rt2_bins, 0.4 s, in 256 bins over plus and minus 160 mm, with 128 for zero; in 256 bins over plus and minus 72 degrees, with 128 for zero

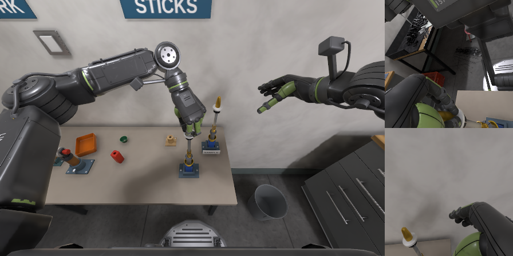R 462 -223 403, 23 63 -74, 94 -34 0, 96, tips 15 -12 123, 21 106 124, 4 106 125, -13 107 122, -28 104 102. L 397 14 320, 4 -1 -100, 81 59 2, 5, tips 19 -36 123, 23 -52 124, 6 -60 124, -10 -40 60, -21 -39 55. Base. Head 0 49. Camera 102 -2 672, 66 0 -75, 0 -100 0

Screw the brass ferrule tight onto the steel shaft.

0 128 128 128 128 128 128 0 128 128 128 128 128 128 128 128 128 128 128 128 128 128 128 127 127 127 130 129 74 255 129 124 127 128 129 128 128 130 127 128 127 127 127 127 126 128 128 128 128 128
